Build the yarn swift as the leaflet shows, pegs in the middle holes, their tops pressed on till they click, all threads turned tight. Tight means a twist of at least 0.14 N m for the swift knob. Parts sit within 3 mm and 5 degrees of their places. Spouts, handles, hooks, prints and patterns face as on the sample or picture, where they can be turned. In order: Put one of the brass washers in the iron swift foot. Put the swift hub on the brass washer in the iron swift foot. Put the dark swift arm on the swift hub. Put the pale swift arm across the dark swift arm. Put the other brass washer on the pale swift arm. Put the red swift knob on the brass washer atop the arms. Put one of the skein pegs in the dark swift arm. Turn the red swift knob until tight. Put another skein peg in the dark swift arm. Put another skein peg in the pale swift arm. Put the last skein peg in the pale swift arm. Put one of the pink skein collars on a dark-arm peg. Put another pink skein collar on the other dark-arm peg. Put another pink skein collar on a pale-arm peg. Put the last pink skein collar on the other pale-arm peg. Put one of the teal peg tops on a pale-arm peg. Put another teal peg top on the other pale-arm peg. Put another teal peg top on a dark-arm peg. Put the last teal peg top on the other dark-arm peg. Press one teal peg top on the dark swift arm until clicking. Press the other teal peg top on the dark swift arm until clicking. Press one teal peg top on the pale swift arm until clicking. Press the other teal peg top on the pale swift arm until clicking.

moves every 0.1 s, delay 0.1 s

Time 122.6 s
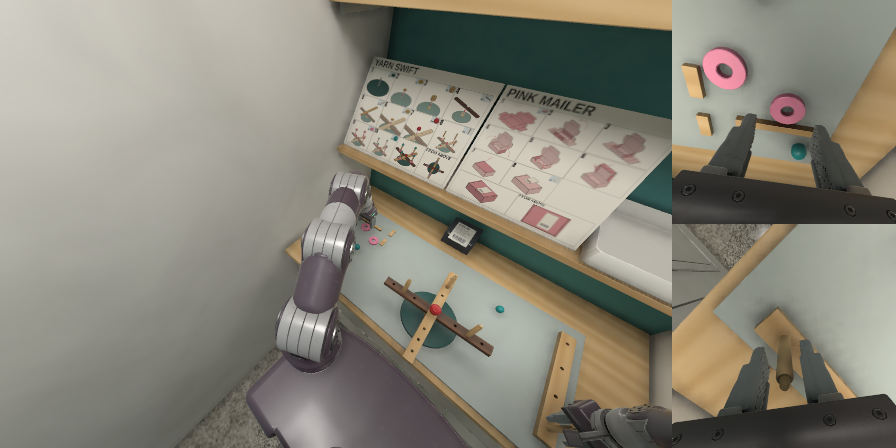C549 R640693241500600500471500596034e610573231 L538694415521595522428500569057e511595351

hold
R500500499500500500466
hold
hold
R499499499
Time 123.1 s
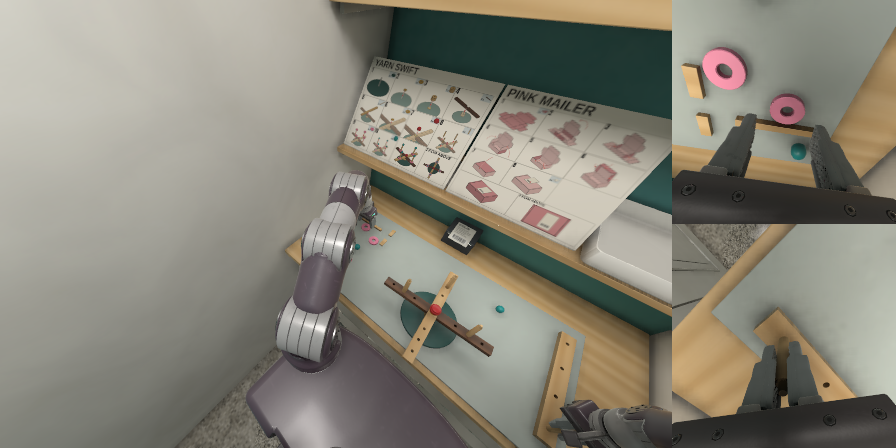C549 R640693241500600500471500596013e610573231 L538694415521595522428500569057e511595351

hold
hold
hold
R500490499
R498481500
R492477505500496500500
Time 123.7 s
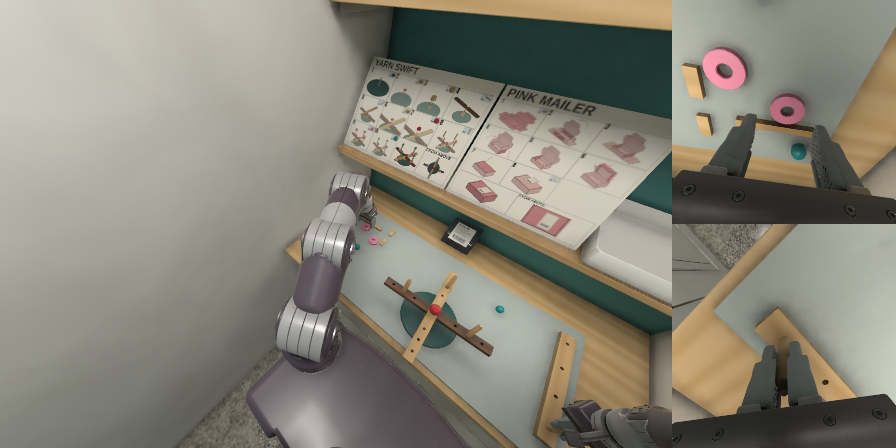C549 R640690241500600500471500596013e608570231 L538694415521595522428500569057e511595351

R483478511500491500500
R470480519500485501500
R459483526500481501500
R453485530500479501500
R451487531500479501500
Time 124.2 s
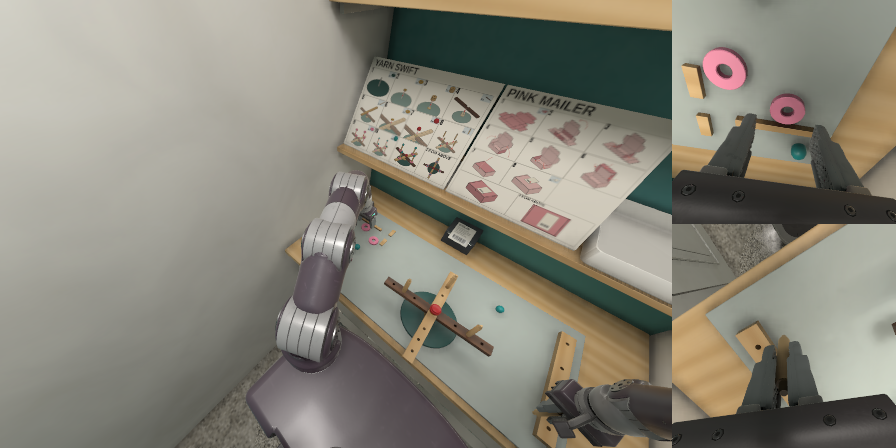C549 R626680250501600499450501587013e598562234 L538694415521595522428500569057e511595351

R450489532501479501500
R450491532501479501500
R449492531501478501500
R449493531501478502500
R450493531501479502500
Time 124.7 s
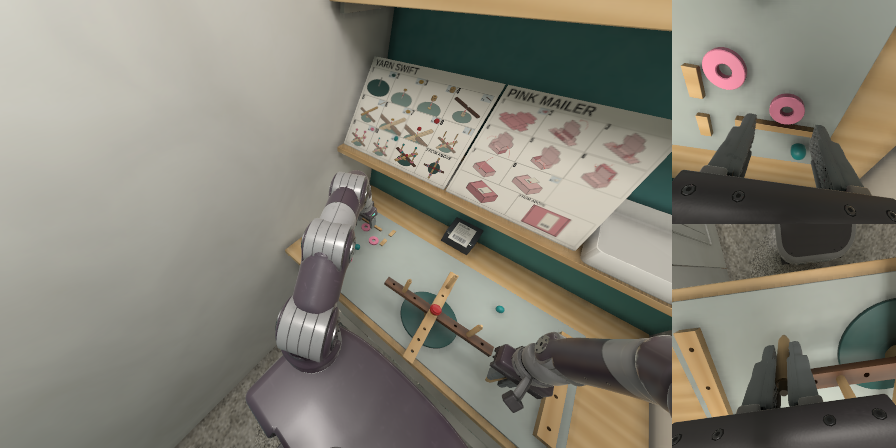C549 R601675267502600499421501561013e581556242 L538694415521595522428500569057e511595351

R450494531500479501500
R451494530501480501500
R455495527501481502500
R466496520501485502500
R477497513500490501500
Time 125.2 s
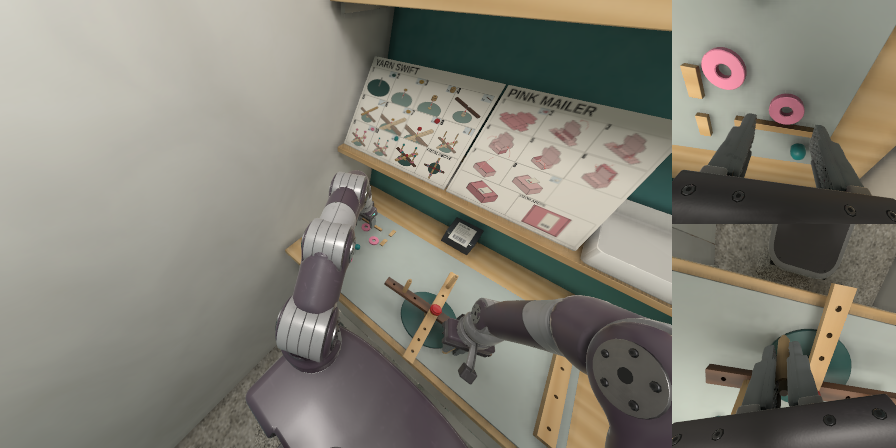C549 R576672283501600500404501528013e567555249 L538694415521595522428500569057e511595351

R489498506
hold
hold
hold
hold
R491504504501500500500
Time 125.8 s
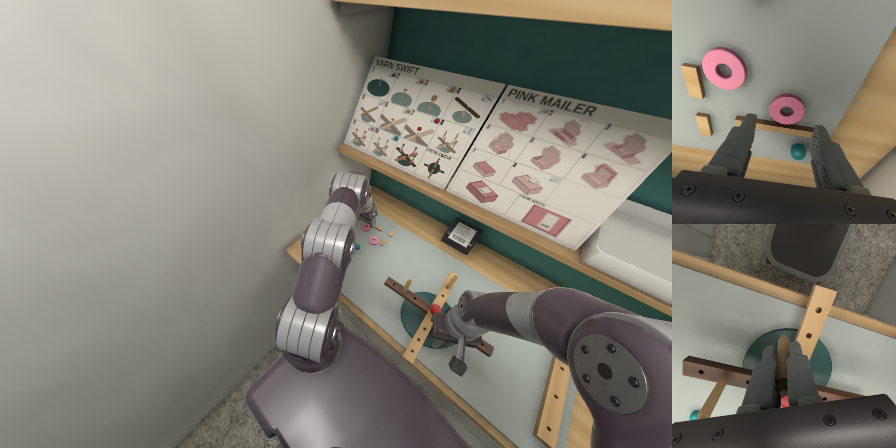C549 R573672285500600500403500524013e565555250 L538694415521595522428500569057e511595351

R483509508
R480510510502500500500
R482509510
R489505505
R497502501501500500500
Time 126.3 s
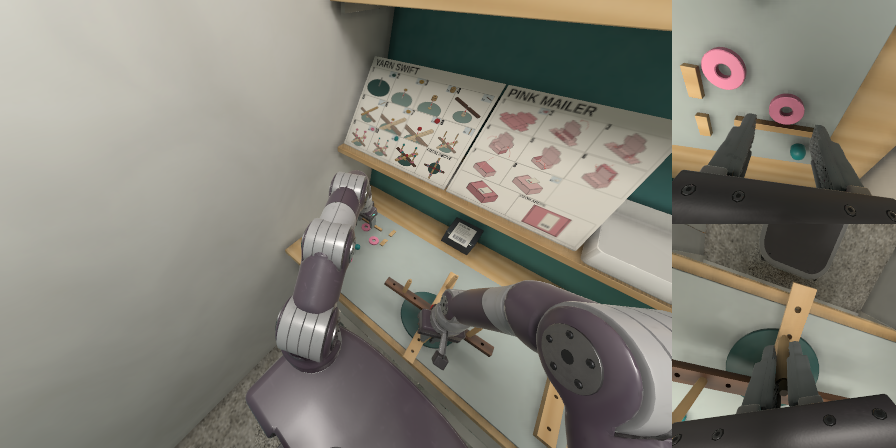C549 R566676289501600501403501524013e562558254 L538694415521595522428500569057e511595351

hold
R500499498
R500499498 L500500499
R501501499 L500506501
R502503500 L501512502500499500500
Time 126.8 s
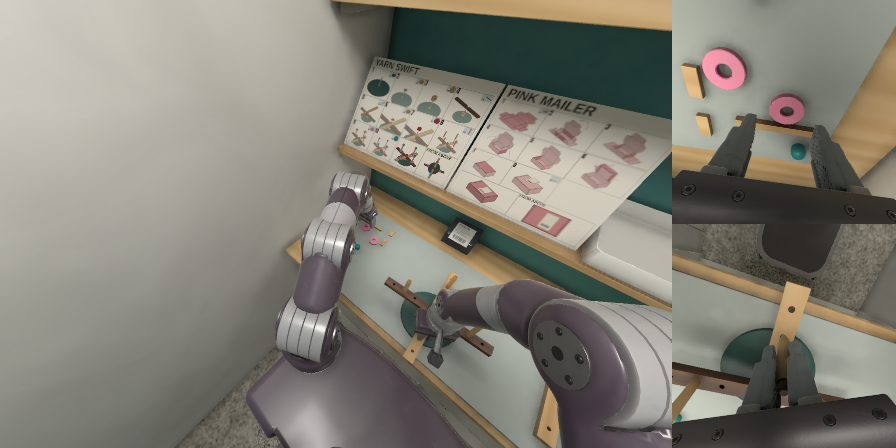C549 R565677290501600502403500524013e561558255 L538694415521595522428500569057e511595351

R502504501 L502516503
R501506500 L503517503
R501509499 L503515502
R500511498 L503510501500500500460
R500512498 L501505500500500500460
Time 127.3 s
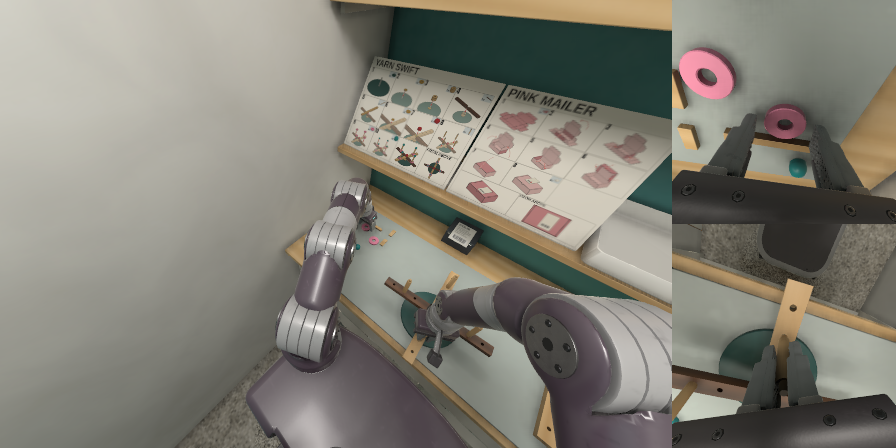C549 R566680291501600502403500524013e562561257 L539703417520596521427500568057e512603353

R500512498 L500501500501500500460
R500509498 L500500499500500500490
L500500499500500500490
L500500499500500500490
hold
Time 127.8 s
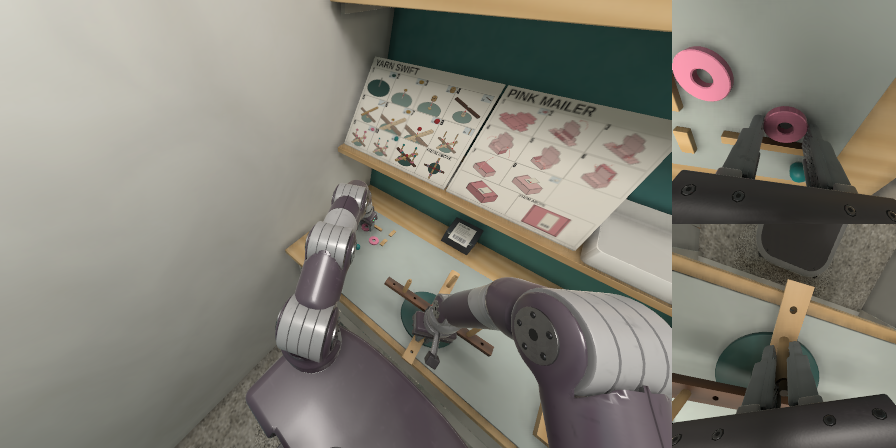C549 R566683291501600503403501524013e562563260 L540704417521596521427500569042e513605354

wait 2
R500497498
R500492498
R500493498
R500496498500500500521
hold
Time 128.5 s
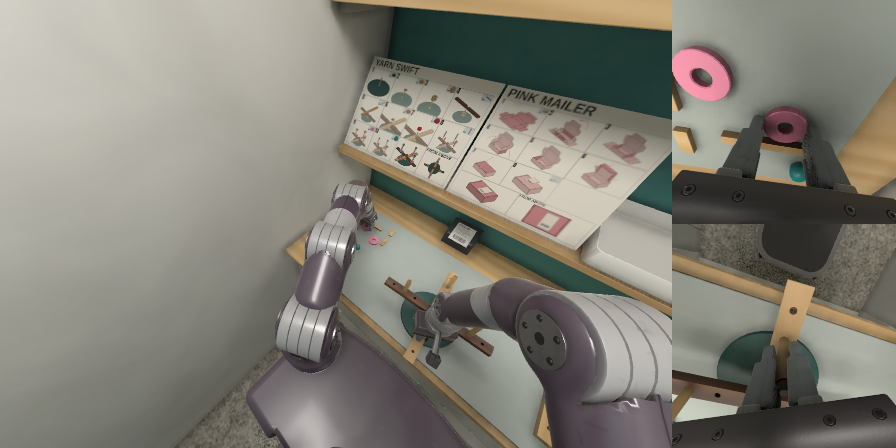C549 R566681291501600502403500524013e562562258 L540704417520596521427500569042e512605354

hold
hold
R500498499 L499499498
R500490499 L498492496
R500481499 L498485493
R499471496 L503479485
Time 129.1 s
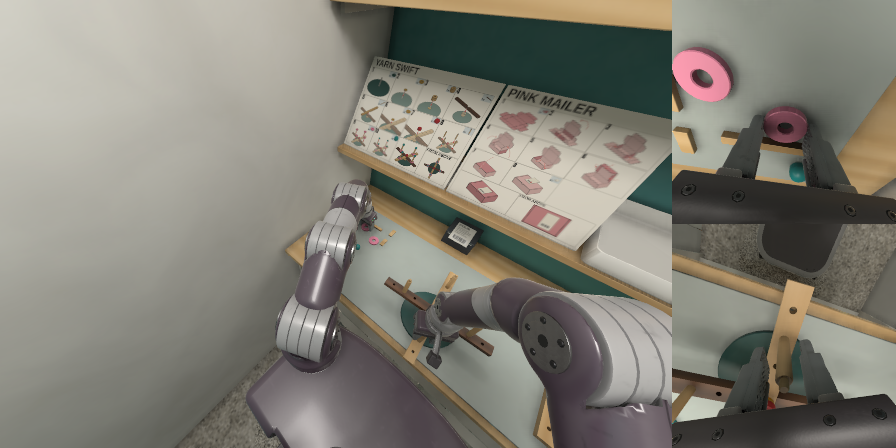C549 R566679290501600502403500524034e561559255 L539702416521596521427500568042e512602352

R500465493 L509477475
R506459486500502500500 L517477465
R514458481499505500500 L523477457
R527469479498509501500 L526478453499500501500
R539485480498512501500 L526479451
